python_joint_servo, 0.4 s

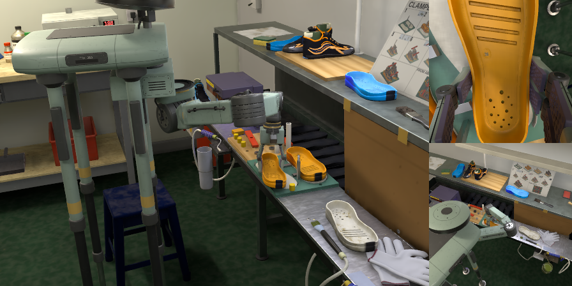R joints 60 106 -95 134 -81 82 170, 553 12 44, -6 -11 -99, -99 14 5, 64. Torso joints 611. Base. Camera 209 -1671 859, 8 92 -38, 99 -10 -5
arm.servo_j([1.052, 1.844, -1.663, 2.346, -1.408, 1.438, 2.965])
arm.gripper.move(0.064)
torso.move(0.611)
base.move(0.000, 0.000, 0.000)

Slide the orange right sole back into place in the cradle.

arm.servo_j([1.051, 1.843, -1.665, 2.346, -1.410, 1.437, 2.965])
arm.gripper.move(0.061)
